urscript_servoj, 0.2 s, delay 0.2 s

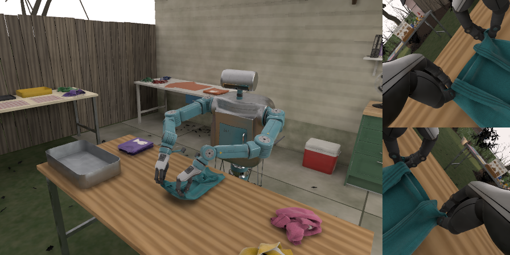R joints 90 17 -85 61 58 -51 35, 705 -77 889, 8 2 -100, 95 31 8, 1, tips 16 41 123, 22 58 125, 5 56 125. L joints 87 15 -79 60 56 -53 29, 706 68 888, 7 -3 -100, -94 34 -8, 2, tips 16 -40 122, 21 -56 125, 4 -58 124. Torso joints 245. Base. Camera 1467 705 1576, -74 -58 -34, -63 78 2
servoj([1.5769, 0.2973, -1.4813, 1.0734, 1.0172, -0.8918, 0.6025]) # right
rq_move(253) # right
set_thumb([0.016, 0.041, 0.123]) # right
set_index([0.022, 0.058, 0.125]) # right
set_middle([0.005, 0.056, 0.125]) # right
servoj([1.5262, 0.2669, -1.3766, 1.0397, 0.9833, -0.9168, 0.5128]) # left
rq_move(251) # left
set_thumb([0.016, -0.040, 0.122]) # left
set_index([0.021, -0.056, 0.125]) # left
set_middle([0.004, -0.058, 0.124]) # left
set_torso([0.245])
set_base([0.000, 0.000, 0.0000])

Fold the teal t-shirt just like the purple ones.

servoj([1.6366, 0.4379, -1.4735, 1.4003, 0.9578, -1.0030, 0.7711]) # right
rq_move(255) # right
set_thumb([0.016, 0.048, 0.121]) # right
set_index([0.021, 0.051, 0.123]) # right
set_middle([0.005, 0.055, 0.124]) # right
servoj([1.5603, 0.4099, -1.3517, 1.3758, 0.9205, -1.0361, 0.6735]) # left
rq_move(255) # left
set_thumb([0.017, -0.045, 0.121]) # left
set_index([0.021, -0.052, 0.123]) # left
set_middle([0.004, -0.057, 0.124]) # left
set_torso([0.246])
set_base([0.000, 0.000, -0.0002])
